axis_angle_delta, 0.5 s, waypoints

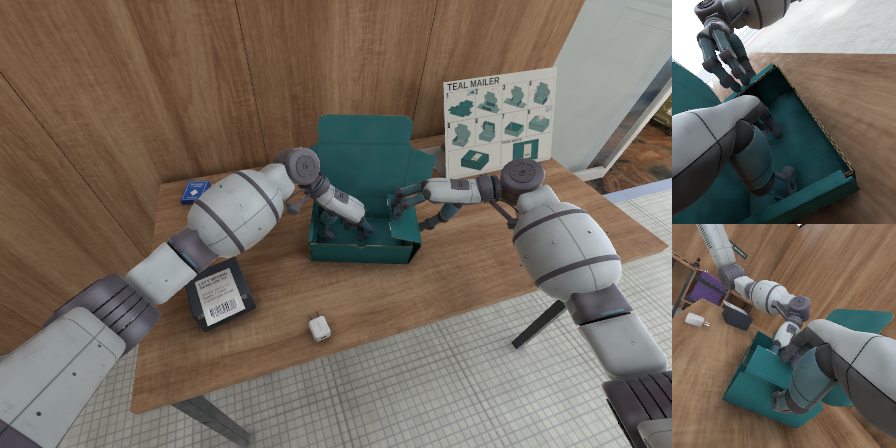R 721 -162 895, 5 54 -84, 7 84 54, 58, tips 21 19 153, 30 97 154, 6 98 154. L 723 -1 812, 2 0 -100, 1 100 0, 37, tips 22 -18 142, 23 -96 143, 8 -54 93. Base. Head 2 48. Camera 187 3 1451, 68 3 -74, 4 -100 0

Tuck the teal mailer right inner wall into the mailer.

right position: 0.3 1.9 -1.2; rotation: -1.00 0.07 -0.05 4.3; gripper: 5.8; thumb: -0.1 0.0 0.0; index: -0.1 0.0 0.0; middle: 0.0 -0.1 0.0
left position: 0.0 0.2 -1.8; rotation: 0.91 0.41 0.08 0.6; gripper: 3.8; thumb: 0.2 0.0 0.2; index: -0.1 -0.5 0.2; middle: 0.0 0.0 0.0
base: 0.0 0.0 0.0
head: 0.3 -0.2
